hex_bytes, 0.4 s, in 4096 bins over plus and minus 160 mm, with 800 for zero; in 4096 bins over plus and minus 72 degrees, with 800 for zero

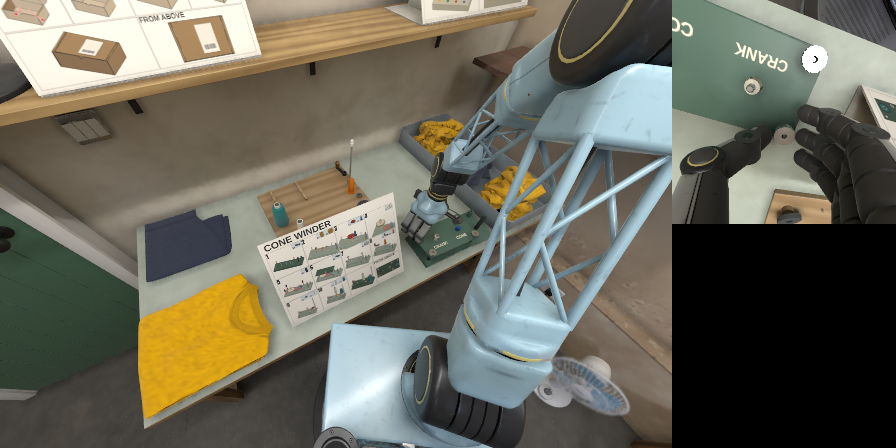R 296 734 514, -5 100 -2, -75 -5 -66, 27, tips 0 -26 176, 30 24 178, 0 24 178, -30 24 178. Base. Camera 1596, 0 81 59, 100 0 0

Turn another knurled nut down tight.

7EF7FB8078038105CDF788008677DB8007CE7F48007CB8018007CF7F4800800800
